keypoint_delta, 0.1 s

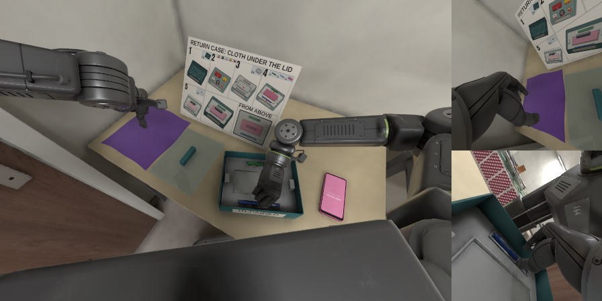R 99 461 128, -38 89 -26, -12 -33 -93, 11, tips 13 21 105, 13 54 106, 5 36 61, -8 34 55, -18 34 48. L -225 324 320, -18 98 0, 17 3 -99, 27, tips 12 -12 104, 12 -66 105, 5 -36 62, -9 -34 55, -18 -33 50. Base. Camera 1350, 0 84 54, 100 0 0

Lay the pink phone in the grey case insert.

R504459499500499498500502507t500504500i501500500m500500500r500500499l501499502 L500500500499500504501500495t500500500i500500500m500500499r500500500l501500499 B500500500
